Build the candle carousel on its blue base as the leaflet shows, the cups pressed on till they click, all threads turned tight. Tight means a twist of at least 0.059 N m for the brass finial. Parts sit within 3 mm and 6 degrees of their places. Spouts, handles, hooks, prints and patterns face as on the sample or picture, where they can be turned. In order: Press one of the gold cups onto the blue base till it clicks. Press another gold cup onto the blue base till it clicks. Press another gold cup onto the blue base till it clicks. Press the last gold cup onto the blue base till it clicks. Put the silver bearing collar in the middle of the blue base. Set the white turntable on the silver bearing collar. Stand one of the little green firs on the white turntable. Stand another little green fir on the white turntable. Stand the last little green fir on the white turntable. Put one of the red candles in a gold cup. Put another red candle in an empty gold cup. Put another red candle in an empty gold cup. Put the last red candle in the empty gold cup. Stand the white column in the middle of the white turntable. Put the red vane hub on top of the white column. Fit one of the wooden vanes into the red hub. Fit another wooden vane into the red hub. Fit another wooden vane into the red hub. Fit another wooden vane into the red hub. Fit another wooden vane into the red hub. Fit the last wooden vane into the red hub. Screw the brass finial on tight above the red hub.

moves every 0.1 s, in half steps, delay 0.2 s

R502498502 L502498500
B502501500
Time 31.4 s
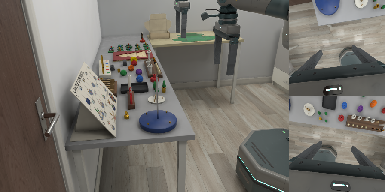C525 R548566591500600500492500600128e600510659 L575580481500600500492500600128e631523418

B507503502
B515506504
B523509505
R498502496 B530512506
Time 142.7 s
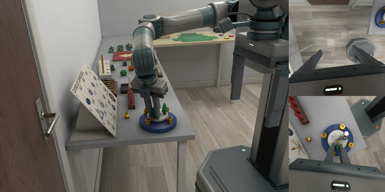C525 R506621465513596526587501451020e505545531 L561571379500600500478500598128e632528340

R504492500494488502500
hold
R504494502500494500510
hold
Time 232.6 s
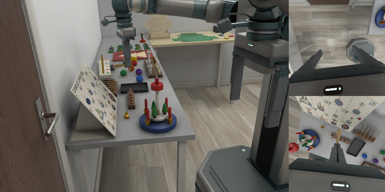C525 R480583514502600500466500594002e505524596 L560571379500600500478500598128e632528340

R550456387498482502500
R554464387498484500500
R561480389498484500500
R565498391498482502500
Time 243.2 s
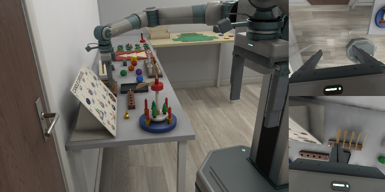C525 R452618551505600500492500600002e510543610 L560571379500600500478500598128e632528340

R561404443502518502500
R567408429500520502500
R568416419500520500500
R567430407500520500500
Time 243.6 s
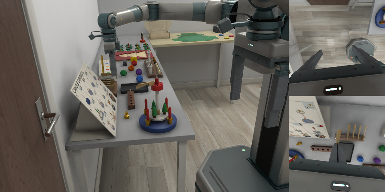C525 R460603543503600500501500600002e510535610 L561571379500600500478500598128e632528340

R567440399500518500500
R567448393500518502500
R567450391500518500500e476466421
R565452389500520500500e478464415
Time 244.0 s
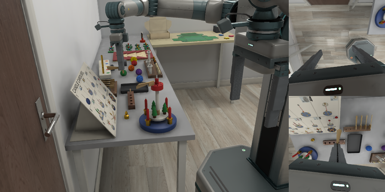C525 R471591527502600500513499599002e508528604 L560571379500600500478500598128e632528340

R565452389500520502500e482462415
R567456389498520502500
R567460389498518502500
R571468388498518502500
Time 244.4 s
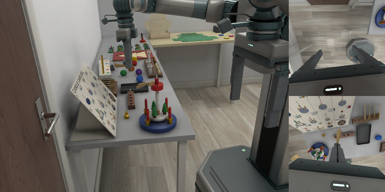C525 R481583508501600501524499597002e504522591 L561571379500600500478500598128e632528340

R571480388500518502500
R573492390500520502500
R569502398498518500500
R558510419498514500500
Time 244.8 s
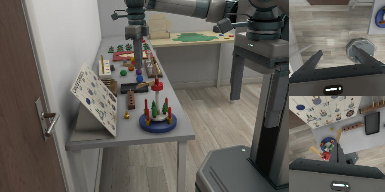C525 R493578488500600501535499594002e502517574 L561571379500600500478500598128e632528340

R543512442498510500500e501500444
R526514467
R513512485
R506510496
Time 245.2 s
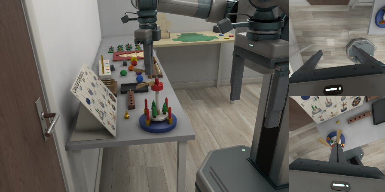C525 R502580474500600501543500591002e502516560 L560571379500600500478500598128e632528340

R502508500
hold
hold
hold
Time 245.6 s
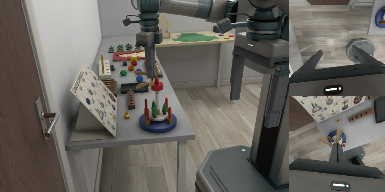C525 R503582473500600500543500590002e502517558 L560571379500600500478500598128e632528340

R504502504
R506504504
R504508504
R502510504
R502512504
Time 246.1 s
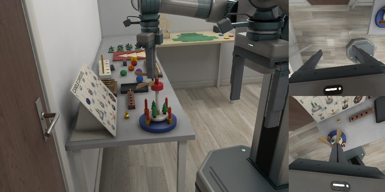C525 R503582473500600500543500590002e502517558 L561571379500600500478500598128e632528340

R502512502
hold
hold
hold
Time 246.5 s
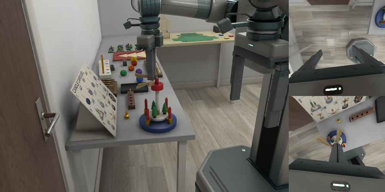C525 R504585473500600500543500590002e501519558 L561571379500600500478500598128e632528340

hold
R502510502498502498500
R500520504
R500526504
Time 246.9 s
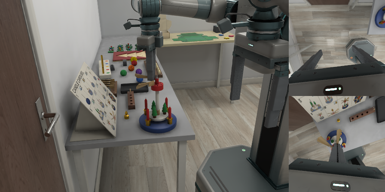C525 R504585473500600500543500590002e501519558 L560571379500600500478500598128e632528340

R502526502498500498500
R502520502
hold
hold
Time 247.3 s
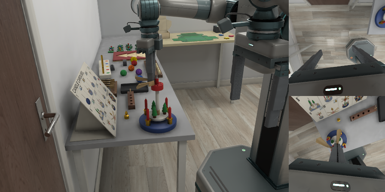C525 R503587473501600499544501590002e501521558 L561571379500600500478500598128e632528340

R502508502502500498508
R502502502502500498510
R502500502500500500509
hold
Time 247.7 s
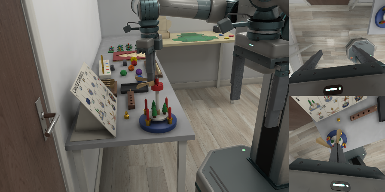C525 R504588473501600499544500590012e501521559 L561571379500600500478500598128e632528340

R502492504
hold
R500496502500500500500
hold
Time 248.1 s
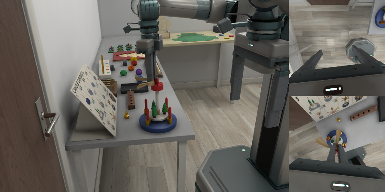C525 R504588473501600499544500590011e501521559 L561571379500600500478500598128e632528340

R502498502
hold
hold
hold
R500484502
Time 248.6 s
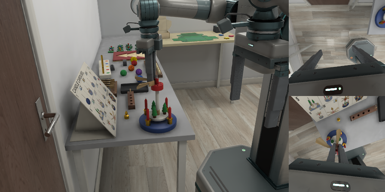C525 R504588473501600499544500590011e501521558 L560571379500600500478500598128e632528340

R500470502
R502454502
R500450508
R484462533500494500500
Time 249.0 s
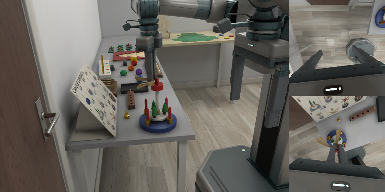C525 R503585473501600499544500590011e501520559 L560571379500600500478500598128e632528340

R463478564500490500500
R447494593500486498500
R437504609500484498504e503510598
R434514615500482498500
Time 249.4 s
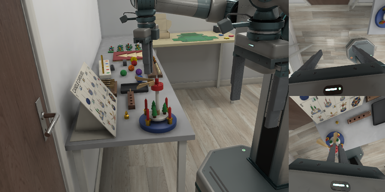C525 R500579479501600499540500592011e502517563 L561571379500600500478500598128e632528340

R434524615500480500500
R434534613502480500500
R435544611502480500500
R435550609502482500500
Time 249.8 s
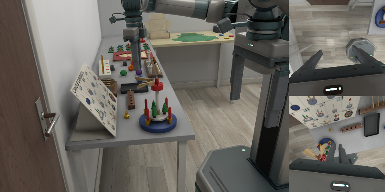C525 R488582498502600499530500595015e502520580 L561571379500600500478500598128e632528340

R435554609500482500500
R437554609500482500500
R437556609500482500500
R437556607500482500500e519528557
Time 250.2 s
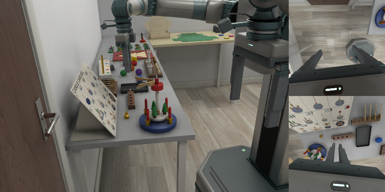C525 R477591516503600500519500598015e505526595 L560571379500600500478500598128e632528340

R437556607500482500500
R437558607500480500500
R437558605500480500500
R439560605500482500500
